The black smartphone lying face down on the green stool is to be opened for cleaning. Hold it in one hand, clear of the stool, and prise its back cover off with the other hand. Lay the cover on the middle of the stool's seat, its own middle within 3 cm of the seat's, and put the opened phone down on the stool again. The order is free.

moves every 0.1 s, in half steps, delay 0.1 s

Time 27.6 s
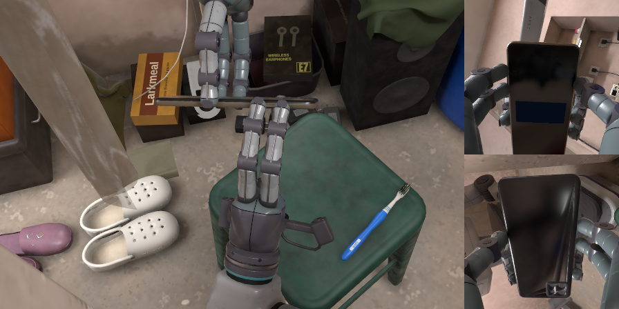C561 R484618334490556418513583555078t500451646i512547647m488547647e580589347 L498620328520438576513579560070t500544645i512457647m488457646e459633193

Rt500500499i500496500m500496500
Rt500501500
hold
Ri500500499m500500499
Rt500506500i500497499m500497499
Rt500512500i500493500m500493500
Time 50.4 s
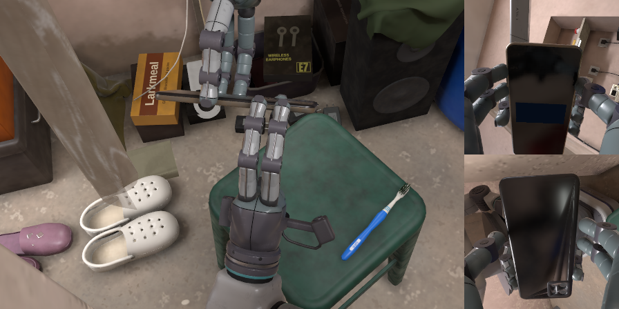C561 R484618334482561423513579560081t500450646i512548647m488548647e586563352 L498620328520439576513579560069t500545645i512458646m488458646e459633194

hold
R502500498490496502500
R500500498482494500500
R500500498488496500500
R500498498496498500500
hold
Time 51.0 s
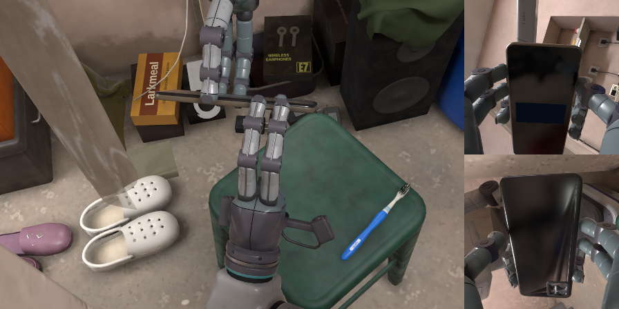C561 R484618334484554417511584553081t500450646i512548647m488548647e583570352 L498620328520439576513579560069t500545645i512458646m488458646e459633194

R502496496
hold
R500498498500500498500
R498500496
R498500496500500498500
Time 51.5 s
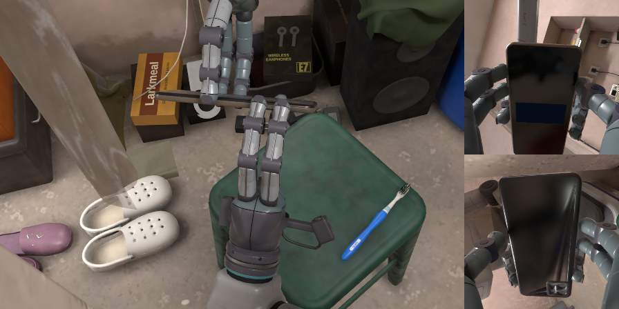C561 R484618334485554417512584552081t500450646i512548647m488548647e583570352 L498620328520439576513579560069t500545645i512458646m488458646e459633194

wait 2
Rt500504500i500498500m500498500
Rt500506500i500496500m500496500
Ri500496500m500496500
Rt500498500i500496500m500495500
Ri500496500m500495500
Rt500501500i500499500m500499500
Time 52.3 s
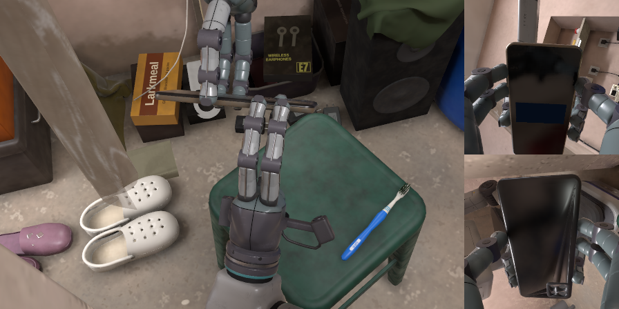C561 R484619334485554417512584552075t500452646i512544647m488544647e583571352 L498620328520439576513579560069t500544645i512458646m488458646e459633194

Rt500509500i500494500m500494500
Rt500516499i500490499m500490499
Rt500517499i500487499m500487499
Rt500518498i500485498m500485498
Rm500485498
hold
hold
Rt500524496i500481498m500480498
Rt500526495i500480497m500479497
Ri500479497
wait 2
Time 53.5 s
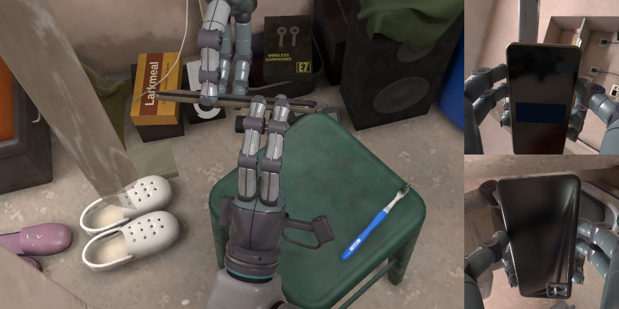C561 R484618334485554417512584552070t500456645i512543647m488543647e583571352 L498620328520438576513579560069t500545645i512458646m488458646e459633194

R502496498498500500500
R502498498496500500500
R502498498496500502500
R500496496496500502500t500522495i500479496m500479496
R500494494496500500500t500516498i500485498m500484498
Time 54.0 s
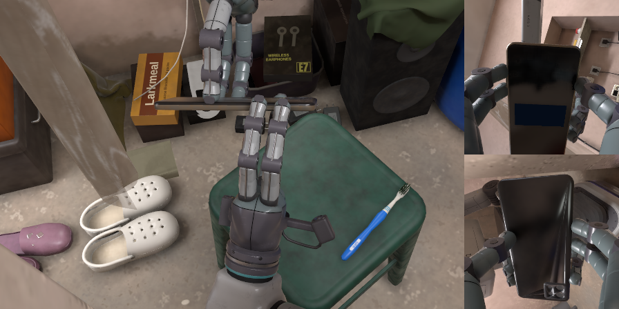C561 R484619335484550415512586549059t500463645i512539646m488539646e582572352 L498619328520438576512578561069t500544645i512458646m488458646e459633194

R502496494496500500500t500511499i500488499m500488499
R502496496496500502500t500507499i500491499m500490499
R500496496496500502500t500505500i500493500m500492500
Rt500503500i500494500m500494500
R500494494498500500500t500502500i500495500m500495500
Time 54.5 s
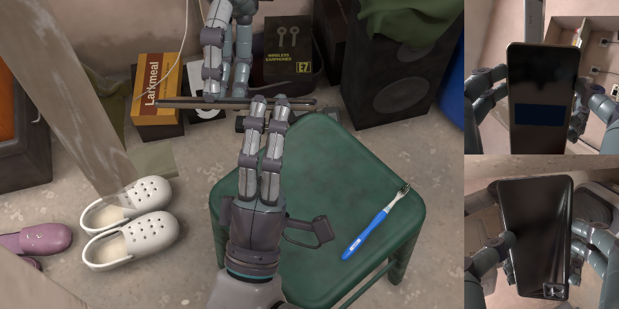C561 R484619335484547413511588546060t500462646i512539647m488539647e582573352 L498619328520438576512579560069t500544645i512458646m488457646e459633193

Rt500501500i500496500
Rm500496500
hold
Ri500496500
hold
hold
hold
Rt500502499
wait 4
Rt500500501i500508500m500508500
Ri500512500m500513500
Rt500499500i500515499m500515499
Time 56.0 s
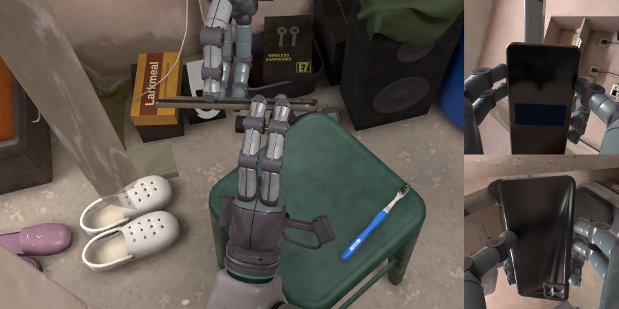C561 R484619334484547413511588546064t500465645i512546647m488546647e582574352 L498620328520439576513579560069t500544645i512458646m488458646e459633193

Ri500504500m500504500
Ri500496500m500495500
Ri500493500
Rm500495500
Ri500498500
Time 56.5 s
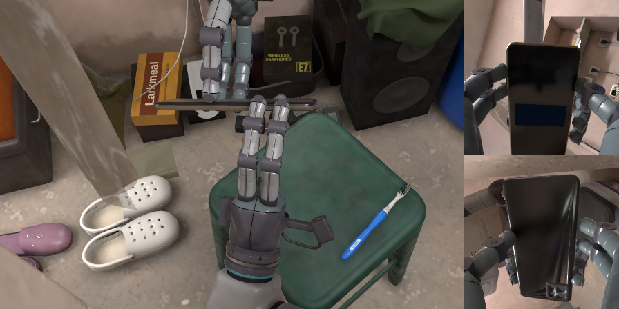C561 R484619334484547413511588546066t500463645i512546647m488546647e582573352 L498620328520439576513579560069t500544645i512458646m488458646e459633194

hold
hold
Rt500489500i500501500m500501500
Rt500486500i500504500m500504500
hold
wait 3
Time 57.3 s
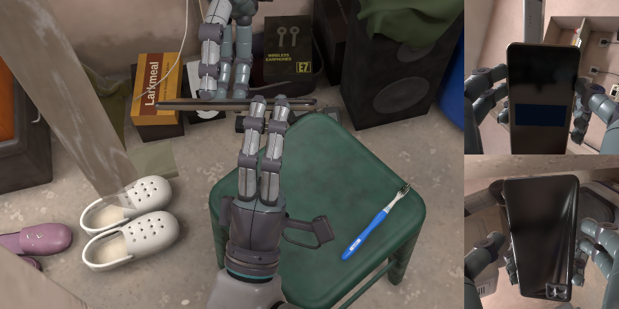C561 R484619334484547413511588546083t500449645i512549647m488550647e582573352 L498620328520439576513579560069t500544645i512458646m488458646e459633194

R500496496506498498500
R500496494516494494500
R500496492522492493500
R498498490524492493500
R498498490526492493500
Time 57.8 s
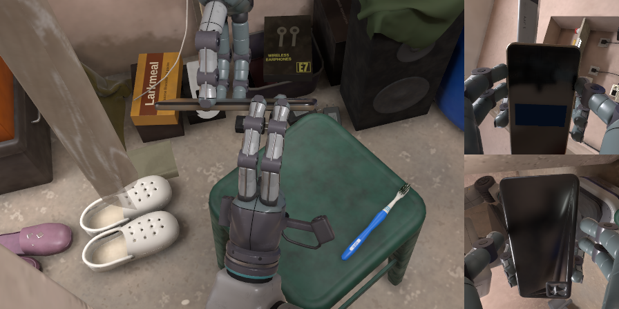C561 R484619333492561421513579560084t500449645i512549647m488550647e581573352 L498620328520439576513579560069t500544645i512458646m488458646e459633194

R498496490526494493500
R498496494520496494500
hold
hold
hold
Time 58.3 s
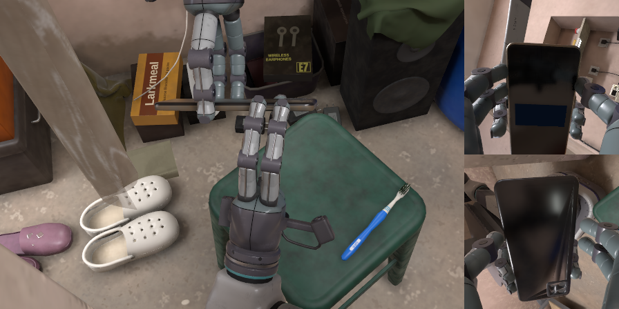C561 R483619333496570429514571569084t500449645i512549647m488550647e580574353 L498620328520439576513579560069t500544645i512458646m488458646e459633194

R502496496t500507500i500495500m500495500
Ri500490500m500490500
Ri500495500m500495500
Rt500497500i500499500m500495500
Rt500505500i500495500m500495500
Rt500515499i500488499m500489499
Rt500523497i500482498m500483498
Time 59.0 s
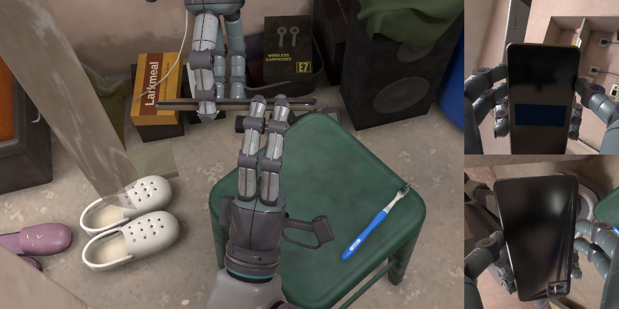C561 R483619333496570429513571569071t500455645i512543647m488543647e580573353 L498620328520439576513579560069t500544645i512458646m488458646e459633194

Rm500483498
Rt500524496i500480497m500479497
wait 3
Rt500533493i500472495m500472495
Rt500536491i500470494m500470494
hold
Rt500536491m500470494
Ri500470494
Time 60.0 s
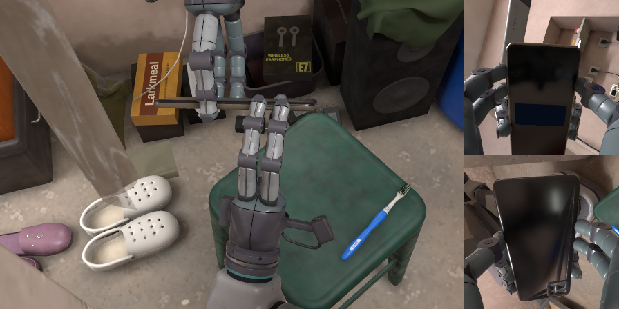C561 R483619333496570429513571569069t500456645i512542646m488542647e580573353 L498620328520439577513579560069t500544645i512458646m488458646e459633194

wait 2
R502496500502502502500
R502494500502506504500
R504492502500508506500
R504492502500510508500
R504492502502510508500
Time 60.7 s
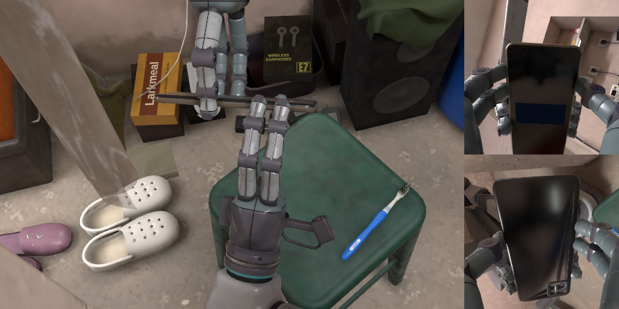C561 R484619333489571430514571569069t500456645i512542646m488542647e584567352 L498620328520439577513579560069t500544645i512458646m488458646e459633194

R504492502502508506500
hold
hold
hold
R500496498
Rt500528495i500477497m500477497 Lt500466492i500529494m500528495
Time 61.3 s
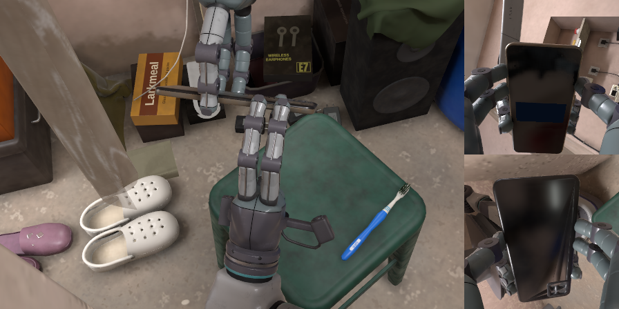C561 R484618334485571431515571569069t500456645i512542646m488542647e586562352 L498620328520439576513579560069t500544645i512458646m488458647e459633194

Rt500510500i500492500m500492500 Lt500463490i500531493m500530494
Rt500499500i500501500m500501500
Rt500499500i500501500m500501500
Rt500499500i500501500m500501500
Rt500499500i500502500m500502500
Rt500496500i500505500m500505500
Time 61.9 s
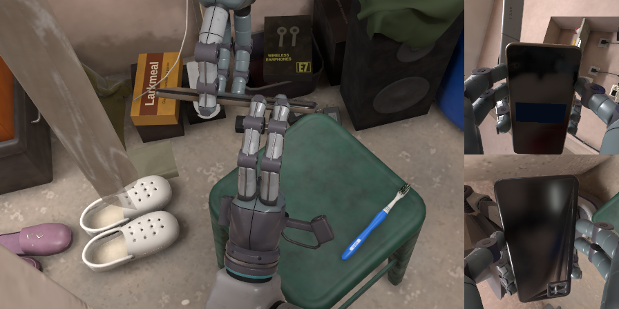C561 R484618334485571431515571569075t500453645i512545647m488545647e585562352 L498620328520439576513579560069t500544645i512458646m488458646e459633194

Rt500496500
Rt500497500i500503500m500503500
Rt500499500
hold
R502498496492496500500t500501500
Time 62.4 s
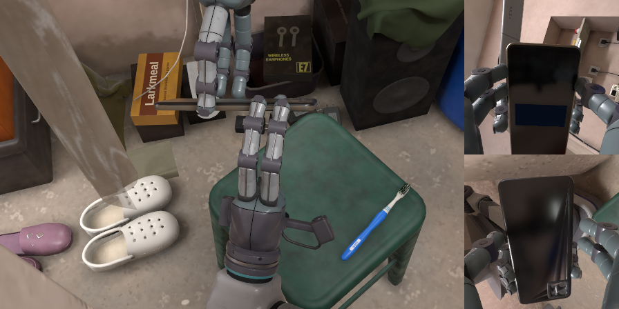C561 R484618334485571431515571569083t500449645i512549647m488549647e585562352 L498620328520439576513579560069t500544645i512458646m488458646e459633194

R500500496482494498500
R498502498478492497500
R498502496480492498500
R500500496488494498500
hold
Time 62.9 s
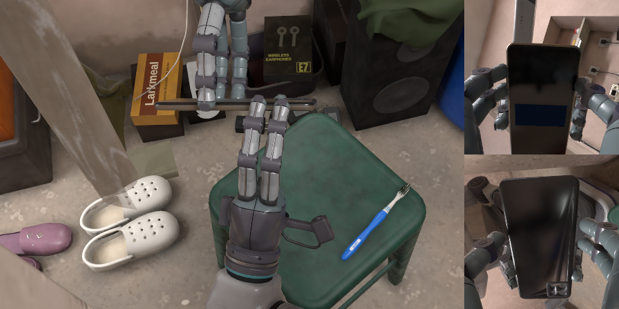C561 R483619334491559419512581557082t500450645i512549647m488549647e581574352 L498620328520439576513579560069t500544645i512458646m488458646e459633194

hold
hold
R500498494500498498500
R500500492500496494500
R500500494500496496500
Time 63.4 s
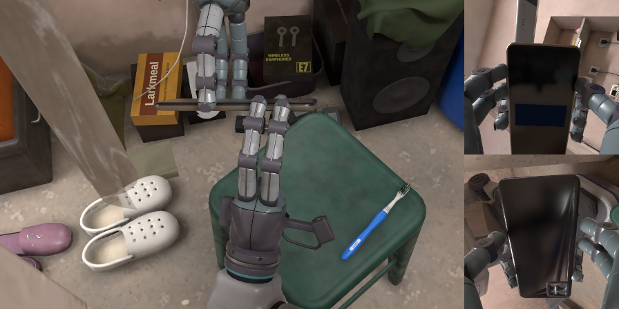C561 R483619333493559419513581557082t500450645i512549647m488549647e579575352 L498620328520439576513579560069t500544645i512458646m488458646e459633194

hold
hold
Rt500503500i500498500m500498500
Rt500508500i500492500m500492500
Rt500501500i500499500m500499500
Rt500507500i500494500m500495500
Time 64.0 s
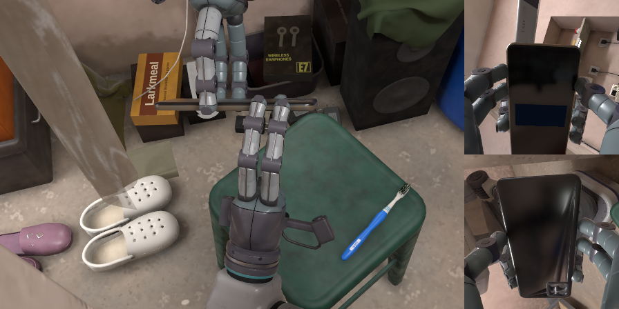C561 R483619333494559419513581558074t500454645i512545647m488546647e579576352 L498620328520439576513579560069t500544645i512458646m488458646e459633194

Rt500519498i500486499m500486499
Rt500531494i500477497m500477497
Rt500531494i500476497m500477497
Rt500534491i500472495m500473495
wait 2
R500496498496500500500t500534492
R502496500492500502500
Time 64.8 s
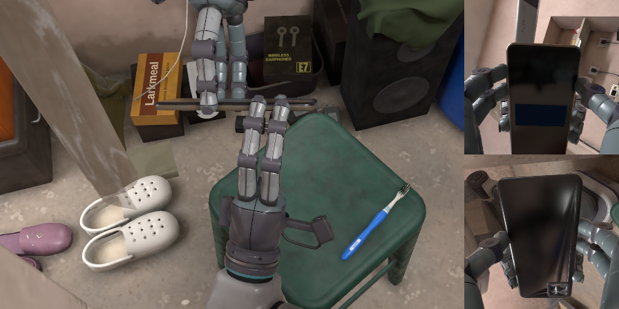C561 R483619333494558418513581557070t500457645i512544647m488544647e579576352 L498620328520439576513579560069t500544645i512458646m488458646e459633194

R502498502490502502500
R502498500490502500500
R502498500488500502500
R500496500488500502500t500532491i500472495m500472495
R500494498t500525493i500478496m500477496
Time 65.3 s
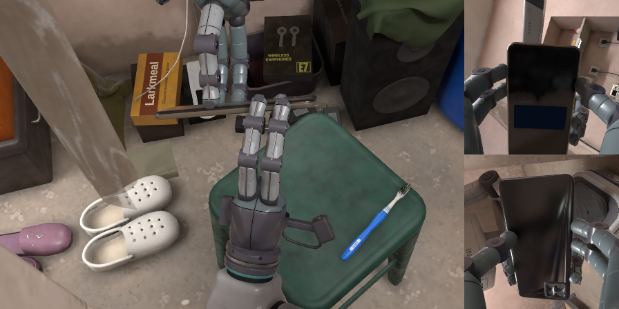C561 R484619334493549413513587548058t500464645i512539646m488539646e578579352 L498619328520439576512579560069t500544645i512458646m488458646e459633193

Rt500518496i500483498m500483498
Rt500511498i500488499m500488499
Rt500504500i500494500m500493500
Rt500501500i500510500m500508500
Rt500501500i500517499m500513500
Rt500499500i500521498m500517499
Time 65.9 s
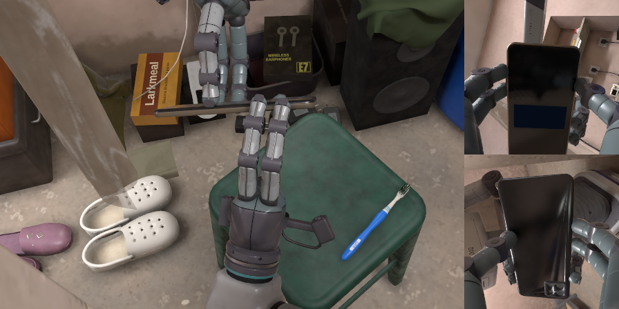C561 R484619334493549413512587548061t500465645i512544647m488544647e578579352 L498620328520439577512579560069t500544645i512458646m488458646e459633193

Ri500508499m500508499
Ri500496500m500497500
Ri500490501m500492500
Rt500499500
Rt500501500 Lt500463490i500533493m500524496
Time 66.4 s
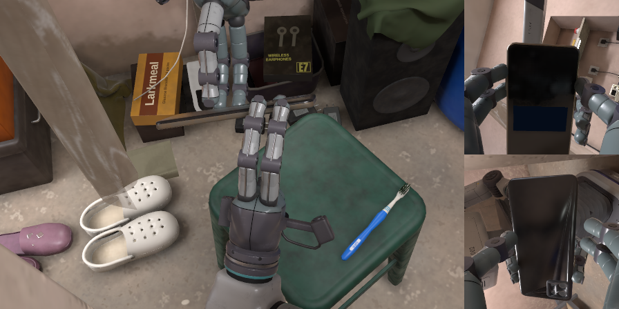C561 R484619334493549413512587548069t500464645i512550646m488549646e578579352 L498620328520439576513579560062t500542645i512456646m488469645e459633194

Li500540491m500500502
Lt500465490m500497503
Rm500500501 Lm500500501
Li500539491m500505499
hold
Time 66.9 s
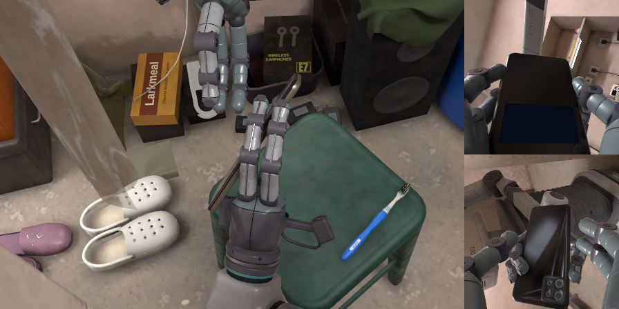C561 R484619334493549413513587548066t500465645i512548646m488548647e578579352 L498620328520438576513579560059t500541644i512455646m488474645e459633194

R500496498t500490500i500496500m500496500
R494494502500494496500t500484500i500502500m500502499
R486492506502488492500t500485500i500504500m500504499
R478494499502482490500m500505500
R476500491504478486500
R482506484504474482500e426530502
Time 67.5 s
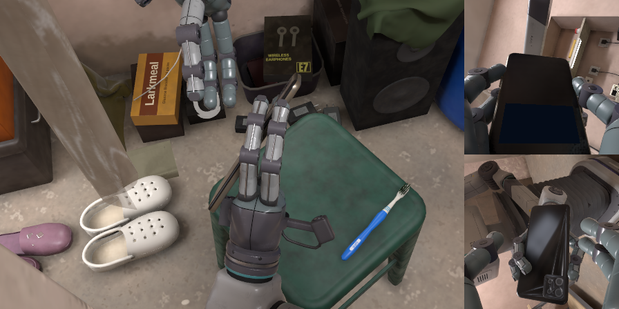C561 R479619334511550414513585551086t500448645i512551646m488551647e566587352 L498620328520438576513579560059t500541644i512455646m488474645e459633194

R487510478504470482500e428514506
R489512474506470482500e432484514
R493512474506470482500e433454522
R495510478506470482500e431438524
R495514478506470480500e426438518
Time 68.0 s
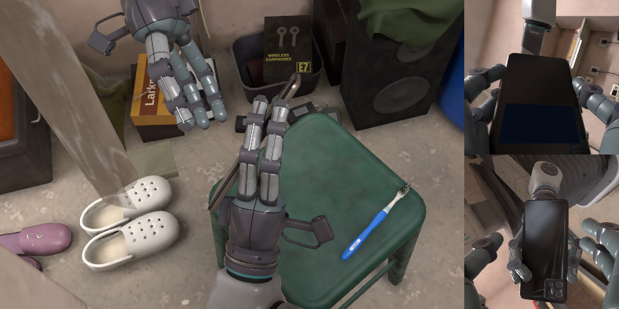C561 R477623328544549424512580559086t500448645i512551646m488551647e548580357 L498620328520438576513579560059t500541644i512455646m488474645e459633194

R495514476506470480500e422442510
R497512476506470482500e418440504
R499514474506472482500e416446496 Lm500503500
R497514474506472482500e414454486
R497514476506474484500e418464480
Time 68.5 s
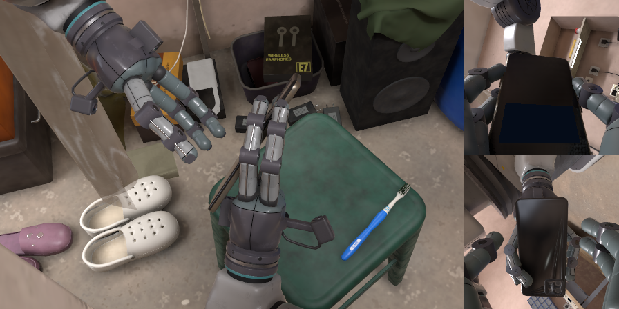C561 R476627323569543441509575565086t500448645i512551646m488551647e526565357 L498620328520438576513579560060t500541644i512455646m488473646e459633194

R499512478504480488500e432474480
R499512478504484490500e444486481
R498508484504488494500e460496485
R500504490502492496500e476498489
hold
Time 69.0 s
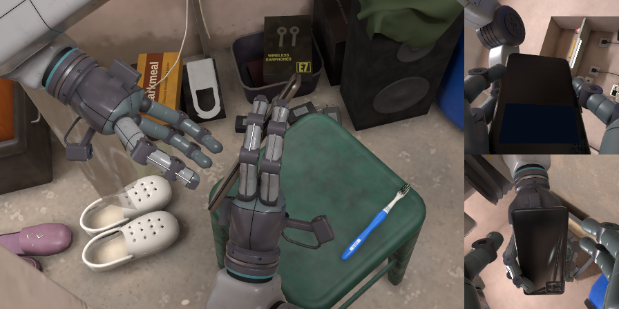C561 R476630319580538453506573568086t500448645i512551646m488551647e514560353 L498620328520438576513579560060t500541644i512455646m488473646e459633194

hold
R502496496
hold
R504498494
R508500492
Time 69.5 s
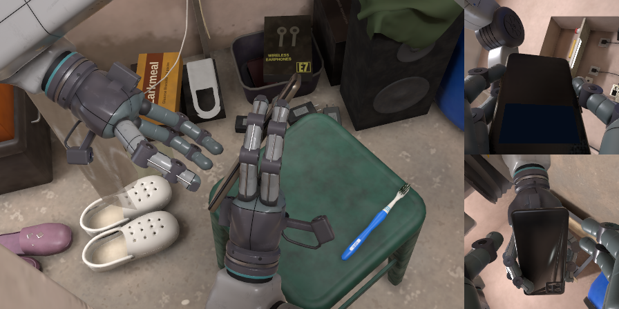C561 R476630319579538453506573568086t500448645i512551646m488551647e514560354 L498620328520438576513579560060t500541644i512455646m488473646e459633194

R510502492
R510502492
R510500492
R510500492
R508502492
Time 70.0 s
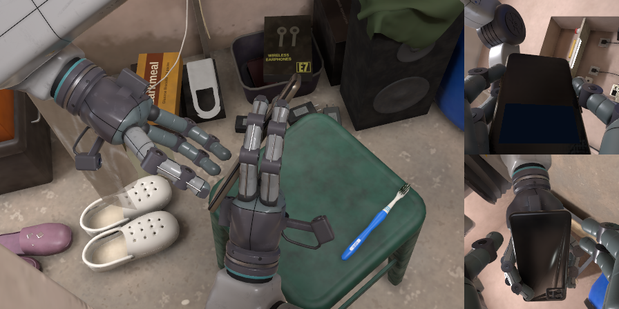C561 R479632317579538453506573568086t500448645i512551646m488551647e516561354 L498620328520438576513579560060t500541644i512455646m488473646e459633194

R508502492
R508500492500502498500
R510500492
R510500492
R510500492
